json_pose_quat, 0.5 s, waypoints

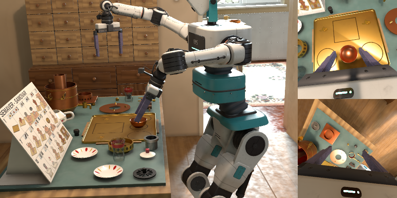R 463 -521 286, 0 0 -100, -97 -23 0, 128. L 432 -9 71, 48 -13 -87, -26 -97 0, 95. Base. Camera 818 1760 675, -23 -93 -28, -97 25 -4
{"right": {"position": [0.463, -0.521, 0.286], "rotation": [0.000, -0.784, 0.621, 0.001], "gripper": 0.128}, "left": {"position": [0.432, -0.009, 0.071], "rotation": [0.033, 0.958, -0.125, 0.256], "gripper": 0.095}, "base": [0.000, 0.000, 0.000]}

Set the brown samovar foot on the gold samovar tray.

{"left": {"position": [0.491, 0.162, 0.124], "rotation": [0.030, 0.968, -0.127, 0.212]}}
